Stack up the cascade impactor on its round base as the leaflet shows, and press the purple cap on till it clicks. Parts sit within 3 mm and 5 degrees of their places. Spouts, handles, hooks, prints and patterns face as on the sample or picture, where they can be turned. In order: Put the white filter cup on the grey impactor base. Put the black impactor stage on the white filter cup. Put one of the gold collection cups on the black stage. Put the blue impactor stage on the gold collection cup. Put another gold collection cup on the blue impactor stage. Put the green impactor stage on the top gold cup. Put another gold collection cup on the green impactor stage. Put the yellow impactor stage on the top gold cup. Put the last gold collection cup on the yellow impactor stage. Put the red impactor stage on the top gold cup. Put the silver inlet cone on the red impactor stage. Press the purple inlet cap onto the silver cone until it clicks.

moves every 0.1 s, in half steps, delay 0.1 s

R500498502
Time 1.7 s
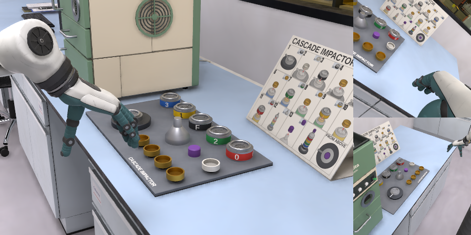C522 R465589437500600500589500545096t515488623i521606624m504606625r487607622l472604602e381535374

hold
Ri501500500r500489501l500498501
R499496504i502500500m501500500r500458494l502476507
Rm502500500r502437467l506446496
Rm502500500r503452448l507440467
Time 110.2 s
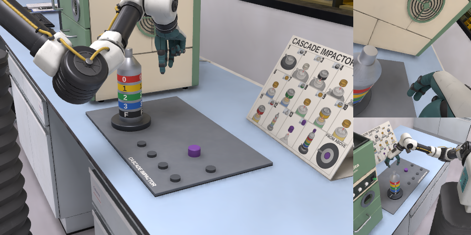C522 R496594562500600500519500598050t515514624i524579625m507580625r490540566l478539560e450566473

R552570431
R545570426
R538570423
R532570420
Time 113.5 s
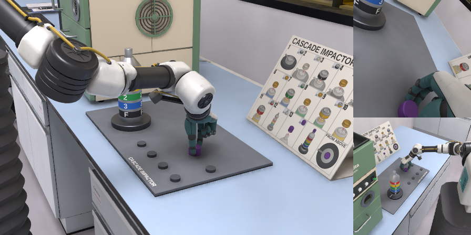C522 R512634526500600500519500598025t515527624i525566625m506567625r490540561l479540555e448559458

R494432539
R490416554t504536485i496481493r500501497l500500498
R485410561
R482406564
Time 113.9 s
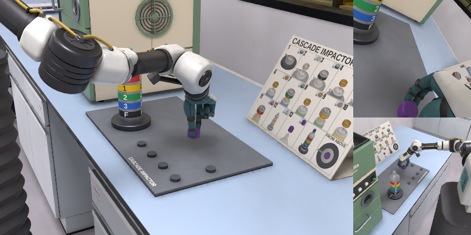C522 R511620534500600500519500598025t515526624i524566625m506567625r490541558l479540553e451553457

R478408564r499501499l500501499
R472408565
R466412566
R460414565i497480493r500501499l500501499
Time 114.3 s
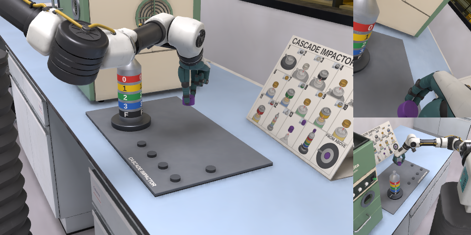C522 R506602547500600500520500598025t515526624i524566625m506567625r490541557l478541552e454553461

R456418564
R448420565
R441426562
R433432559
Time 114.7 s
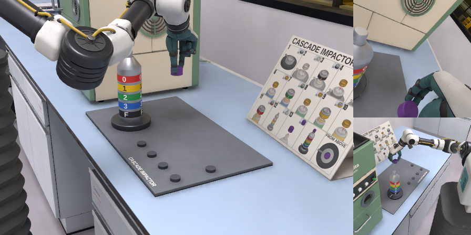C522 R497585560500600500520500598025t515526624i524566625m506567625r490542556l478542551e454561473

R424438557
R413448554
R406460547
R407476537
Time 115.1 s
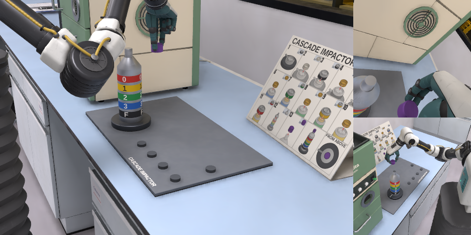C522 R481574572500600500520500598025t515526624i524566625m506567625r490542556l478542551e448573492

R413490526
R433504515
R459508507
R480506501
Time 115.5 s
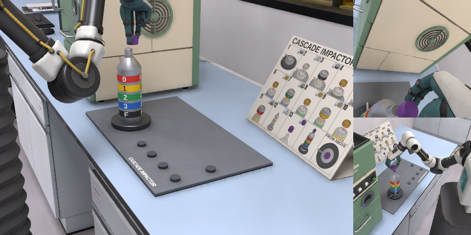C522 R466573576500600500520500598025t515526624i524566625m506567625r490542556l478542551e437583505

hold
hold
hold
R496498503
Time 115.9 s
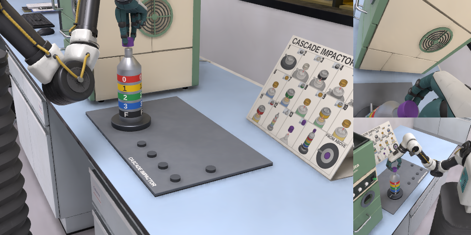C522 R465574576500600500520500598025t515526624i524566625m506567625r490542556l478542551e436583505

R496502503
R496506503
R498508502
R498508502
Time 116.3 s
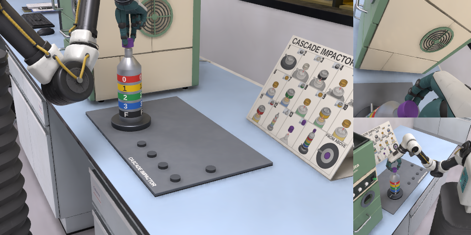C522 R464575577500600500519500598025t515526624i524566625m506567625r490542556l478542551e435584505

R498508502
R496508501
R496508501
R496508501
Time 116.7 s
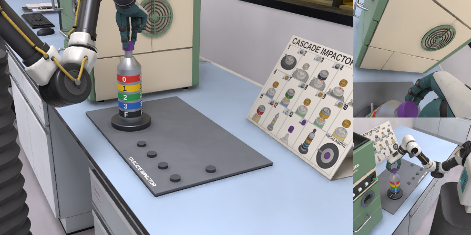C522 R465577577500600500520500598025t515526624i524566625m506567625r490542556l478542551e434585504

hold
hold
hold
R498504502
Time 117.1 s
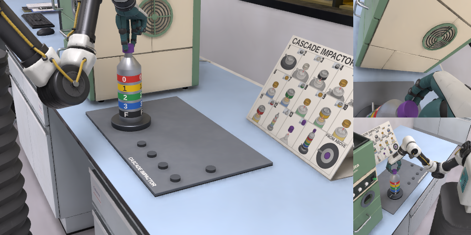C522 R465578577500600500519500598025t515526624i524566625m506567625r490542556l478542551e433585504

R498510502500500502500
R496514501
R498518500
R498522500
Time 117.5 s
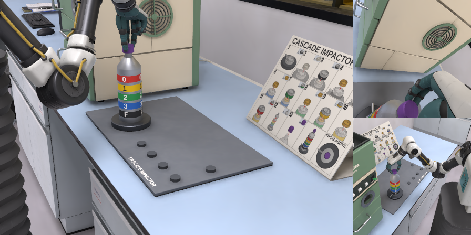C522 R464579577500600501520499598025t514526624i524566625m506567625r490542556l478542551e433585503

R498526500
R498526500
R498526502
hold
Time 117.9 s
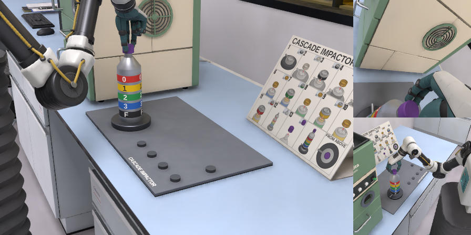C522 R465579577500600501520498598025t514526624i524565625m506567624r490542556l478542551e433585503

hold
R498518500
R498512500
R498508502
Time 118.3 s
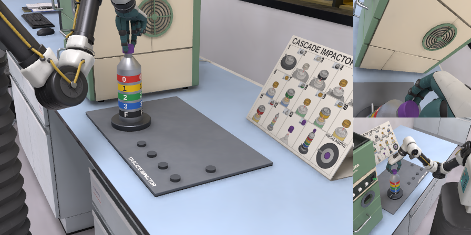C522 R465579577500600501520499598025t514526624i524565625m506566624r490542556l478542551e433585503

R498504500
R496504501
hold
hold
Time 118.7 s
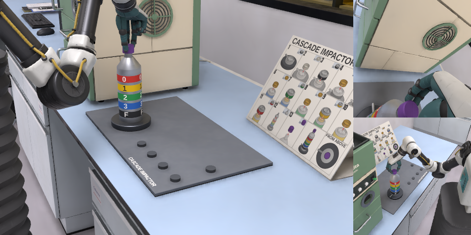C522 R465579577500600500520500598025t514526624i524565625m506567624r490542556l478542551e433585503

R498498502500500500500
hold
hold
R496498501
hold
R498498502
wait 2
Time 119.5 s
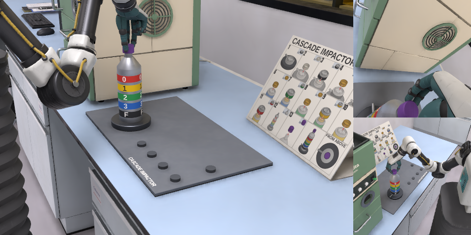C522 R465579577499600501520500598025t514526624i524565625m506567625r490542556l478542551e433585503

hold
Rt503528490i498486495m499486495r500501500
Rt501510498i499495499m500495499r500501500
Rt500499500i500501500m500501500r500499500
Rt500497500i500503500m500503500r500499500
Rt500496500i500505500m500505500
Rt501485499i500517500m500518500r500499504l500499504
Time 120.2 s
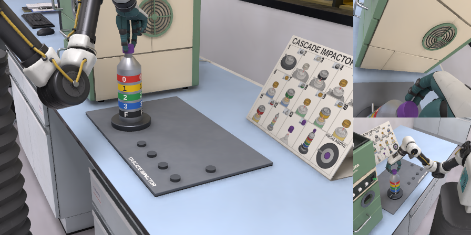C522 R465579577499600500520500598033t514522624i524569625m506570625r490542556l478542551e433585503

Rt501479499i499521500m500520500l500499503
R496496501t501485500m500514500r500499507l501498506
Rt500494500l500499503
Ri500501500r500500504l500500503
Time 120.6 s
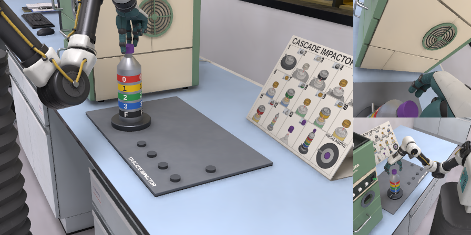C522 R465579577499600500520500598071t515503624i523589625m506589625r490540563l478539557e433585504

Rt500501500r500500502l500500502
R496486501r500500502l501499502
R496476501l501500501
R502466498500500498500l501500501
R511460494l500500501
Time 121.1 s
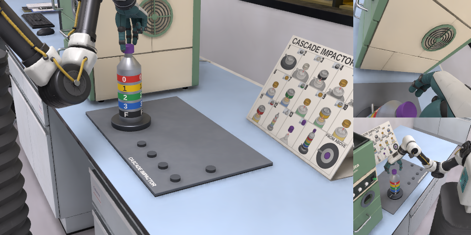C522 R465576577500600501520500598070t515504624i524589625m506589625r490540566l479539559e435584505

R535454488
R558456483
R577468476
R586484470
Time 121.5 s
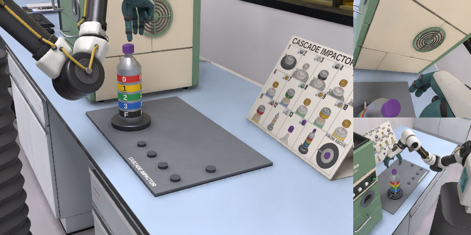C522 R474568574500600500519500598070t515504624i524589625m506589625r490540566l479539560e449572496

R582504471500500500500
R571518476
R548522486
R529516491
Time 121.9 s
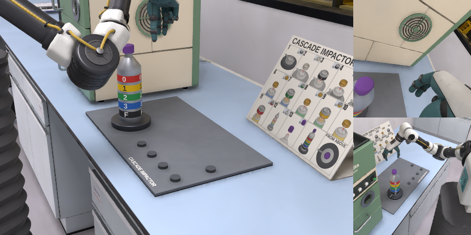C522 R490570568500600500519500598070t515504624i524589626m506589625r490540566l479539560e455564486

R510508496
hold
R498498500
hold
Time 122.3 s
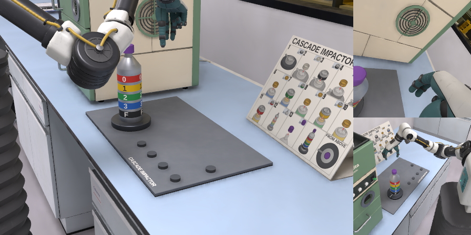C522 R493572568500600500519500598070t515504624i524589626m506589625r490540566l479539560e455564485

hold
hold
hold
hold
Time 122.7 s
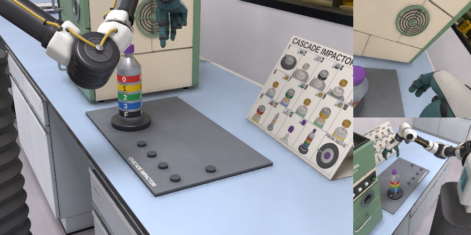C522 R493572568500600500520500598070t515504624i524589626m506589625r490540566l479539560e455564485

hold
hold
hold
hold
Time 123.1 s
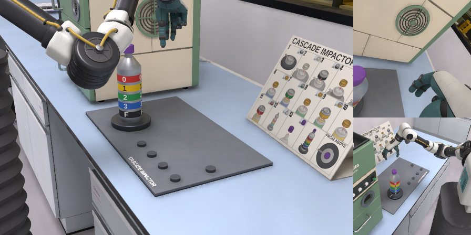C522 R493572568500600500520500598070t515504624i524589626m506589625r490540566l479539560e455564485

done
